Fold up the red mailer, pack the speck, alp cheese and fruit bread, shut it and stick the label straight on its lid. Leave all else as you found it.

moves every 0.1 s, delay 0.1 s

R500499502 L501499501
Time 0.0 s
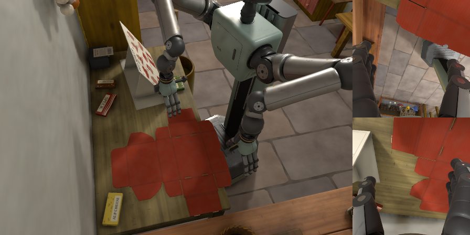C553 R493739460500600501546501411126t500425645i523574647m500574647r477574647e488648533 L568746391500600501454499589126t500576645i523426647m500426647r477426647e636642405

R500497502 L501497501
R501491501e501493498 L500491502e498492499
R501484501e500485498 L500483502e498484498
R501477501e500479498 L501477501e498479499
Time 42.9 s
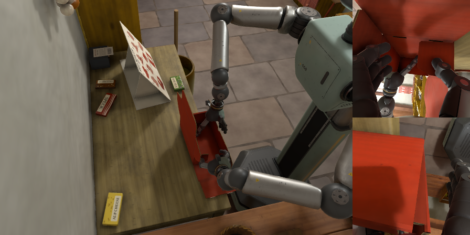C553 R547779447490597476591519537126t500422644i523574646m500574646r477574647e554669526 L545766403489567573402505481071t500546645i523457646m500457646r477457646e620692324

L494503525499492508500
Rt500519507 L491504521498492508500
Rt500520507 L489503518498492507500
L489504517498492507500t500501500
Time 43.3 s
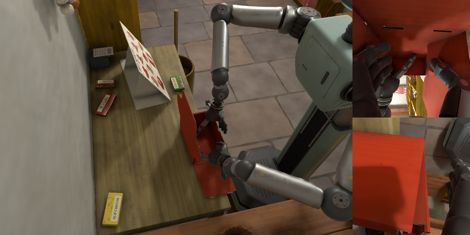C553 R547779447489597476591519537126t500422644i523574646m500574646r477574647e554669526 L541767414471567569406492468068t500543644i523457646m500457646r477457646e622697325

Rt500521507 L493504503499494505500t500501501
L502503479500500500500t500502501e509493493
Rt500521507 L508502461501504497500
Rt500521507 L510502455502505496500
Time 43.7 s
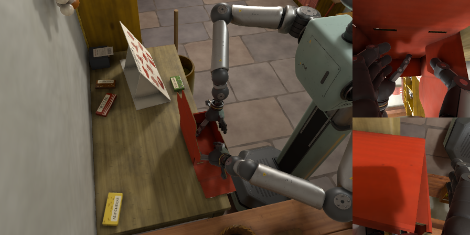C553 R547779447489597476591519537126t500423644i523574646m500574646r477574647e554669526 L541768407470567568406491467069t500544645i523457646m500457646r477457646e626696322

Rt500521507 L512502455502505495500t500502500
L513500456501504495500t500501500
Rt500522507 L515500457500504496500
L520500459500504497500
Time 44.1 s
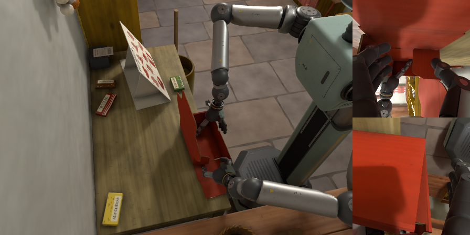C553 R547779447489596476591519537126t500423644i523574646m500574646r477574647e554669526 L547768387479567571404498474070t500545645i523457646m500457646r477457646e631691318

L526500473501503498500
Rt500522507 L532501493
L527501513
Rt500523507 L513500526
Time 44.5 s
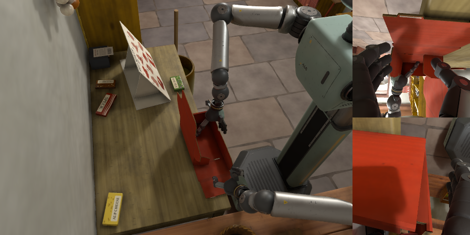C553 R547779447489596476591519536126t500423645i523574646m500574646r477574647e554669526 L560768384482567572403499476070t500545645i523457646m500457646r477457646e641689314

L496500528500499500500
L482500521499498501500
L475499513499497503500
L472498506499495504500e485503506
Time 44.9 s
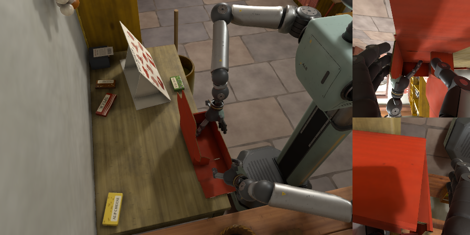C553 R546779447489596476591519537126t500424645i523574646m500574646r477574647e554669526 L554768392479567571404497474070t500545645i523457646m500457646r477456646e636691316

L472499508499496503500e484502507
Rt500522506 L475499516
L479501523500501499500
L484502527501504496500r500504501
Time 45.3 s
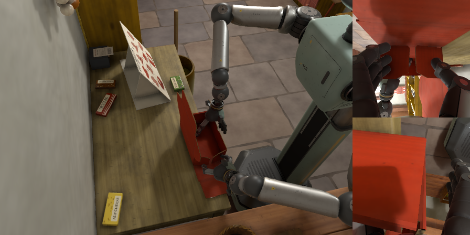C553 R546779447489596476591519536126t500424644i523574646m500574646r477574647e554669526 L543768399477567571404496472070t500545645i523457646m500457646r477455646e628693320

Rt500522507 L490502528502507493500
L496503526502508492500r500502501
L500504525502509492500
L501503524502509493500
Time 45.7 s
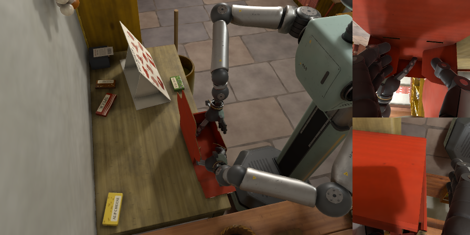C553 R546779447489596476591519537126t500424644i523574646m500574646r477574647e554669526 L542769410493566575401508485070t500545645i523457646m500457646r477459647e615694329

L501502518501506494500r500499500
L501501509500503497500r500498500
Lr500498499
Lr500497499
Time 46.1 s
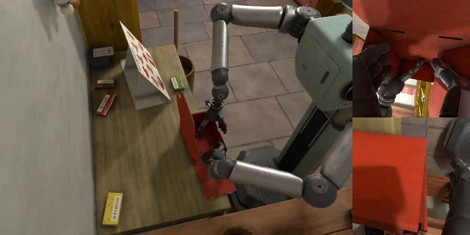C553 R546779447489596476591519537126t500424644i523574646m500574646r477574647e554669526 L542770413499566575401512489070t500545645i523457646m500457646r477459647e610694333

hold
Lr500496500
Rt500523508 L499501500
L498502499r500496500
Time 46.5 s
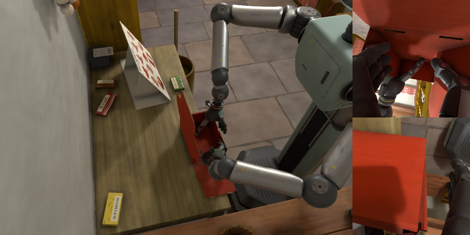C553 R546779447489596476591519537126t500424645i523574646m500574646r477574647e554669526 L542770413499566575401511488070t500545645i523457646m500457646r477457647e610694333

hold
hold
hold
Rt500524507 L502500486500499501500t500503499i500497500m500497500r500495499
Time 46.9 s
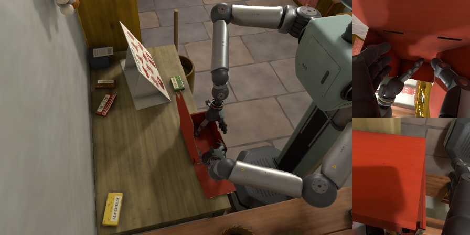C553 R547779447489596476591520537126t500424645i523574646m500574646r477574647e554669526 L542770412499566575401511488070t500545645i523457646m500457646r477456647e609694333

L505498472500498502500t500507499i500494500m500493500r500491499
L507497465500497503500t500512499i500490500m500490500r500487499
L507497466499497503500t500516499i500489500m500489500r500483499
Rt500522506 L507497467499497503500t500515500i500488500m500488500r500482499
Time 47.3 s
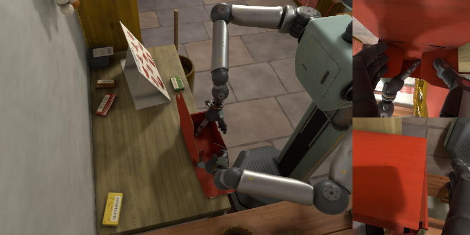C553 R546779447489596476591520536126t500425645i523574646m500574646r477574647e554669526 L544769400493567574401507484089t500555644i523448647m500448647r477444646e618692326

L508497467499496503500t500512501i500489500m500488500r500487500
L514498470499495504500t500511501i500489500m500488500
L521500473499494505500t500507501i500489500m500489500r500496501
Rt500522507 L529503482499493506500t500508501i500489500m500491501r500495501
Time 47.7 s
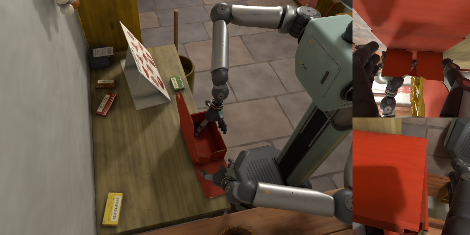C553 R546779447489596476591520537126t500424645i523574646m500574646r477574647e554669526 L550768386483567572403501477118t500568645i523433647m500433647r477430646e632690317

L535504493499492508500t500506500m500493500
L539505500499491508500t500505500
Rt500522507 L539505504500491508500i500499500
L538507506500491508500
